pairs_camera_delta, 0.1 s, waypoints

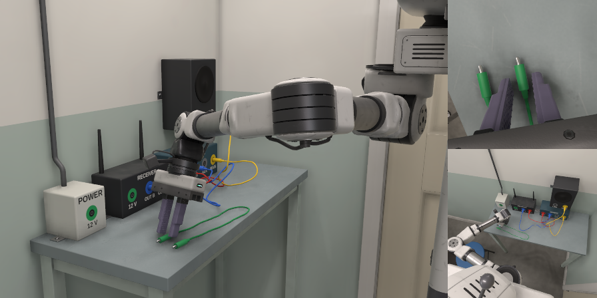R -119 173 958, -23 97 -9, -80 -13 59, 24. Base. Camera 398, 0 -98 -22

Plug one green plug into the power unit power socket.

position x=-1 y=+5 z=-1 rotation rx=+0.1 ry=+0.1 rz=+0.1 | base forward=+0 left=+0 turn_left=+0.0
